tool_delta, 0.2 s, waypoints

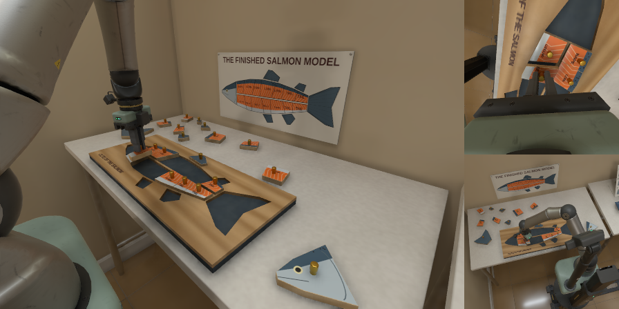R -299 274 672, 0 100 0, 33 0 94, 12. Base. Camera 1172, -1 42 91, 100 2 0

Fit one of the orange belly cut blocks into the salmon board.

R499500505500500500488
